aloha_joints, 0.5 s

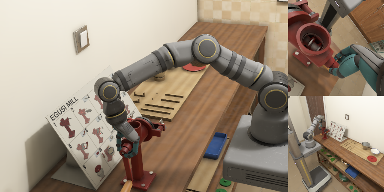R joints -12 51 40 63 -19 84 -133, 462 280 179, 38 1 -93, -93 2 -38, 17, tips 10 25 104, 17 57 105, 2 54 104. Torso joints 582. Base. Camera -55 1159 909, 39 -79 -47, -91 -40 -8
[-0.209, 0.895, 0.693, 1.107, -0.335, 1.471, -2.328, 0.21, 0.010, 0.025, 0.104, 0.017, 0.057, 0.105, 0.002, 0.054, 0.104, 0.582, 0.000, 0.000, 0.000]

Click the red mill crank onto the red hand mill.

[-0.225, 0.906, 0.687, 1.085, -0.344, 1.487, -2.321, 0.03, 0.016, 0.050, 0.093, 0.017, 0.037, 0.098, 0.004, 0.049, 0.102, 0.582, 0.000, 0.000, -0.001]
